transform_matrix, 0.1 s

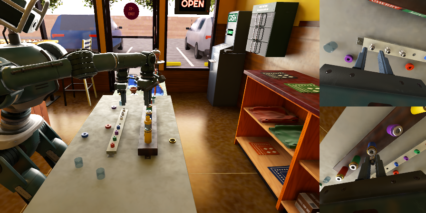R 561 33 145, 0 0 -100, -46 -89 0, 13. L 418 207 75, 0 0 -100, 0 -100 0, 29. Base. Camera 591 -853 506, 3 92 -40, 100 -3 2
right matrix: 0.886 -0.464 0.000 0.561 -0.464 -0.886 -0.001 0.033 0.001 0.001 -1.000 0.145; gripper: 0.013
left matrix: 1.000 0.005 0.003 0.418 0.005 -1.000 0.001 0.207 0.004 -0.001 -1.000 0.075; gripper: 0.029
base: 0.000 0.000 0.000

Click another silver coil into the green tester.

right matrix: 0.869 -0.494 0.007 0.566 -0.494 -0.869 -0.003 0.032 0.008 -0.001 -1.000 0.143; gripper: 0.000
left matrix: 1.000 0.005 -0.001 0.415 0.005 -1.000 0.000 0.207 -0.001 0.000 -1.000 0.071
